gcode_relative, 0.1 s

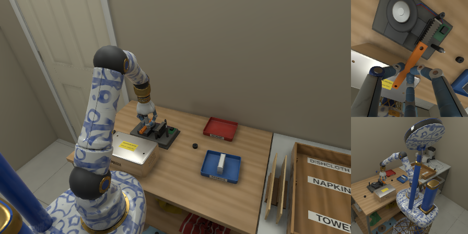R 518 112 152, 2 0 -100, -2 -100 0, 9, tips 0 -20 146, 6 6 142, -7 6 143. Base. Camera -167 -409 828, 71 37 -60, 43 -90 -5

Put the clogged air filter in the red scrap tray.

G91 G1 X-21.1 Y4.8 Z-0.1 A0.0 B0.0 C0.0 S0.0
